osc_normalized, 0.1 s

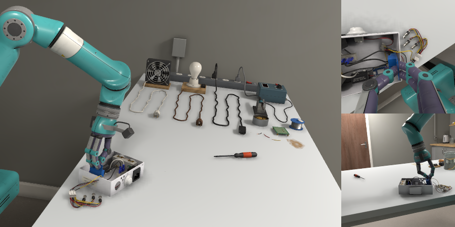R 110 -336 70, -28 10 -96, -86 42 29, 0, tips 0 -5 122, 10 4 123, -10 5 123. Camera -838 -581 573, 94 7 -34, 11 -99 11

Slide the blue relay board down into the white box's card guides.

[-0.008, 0.003, -0.006, -0.017, -0.038, -0.002, 1.00, 0.000, 0.000, 0.000, 0.000, 0.000, 0.000, 0.000, 0.000, 0.000]
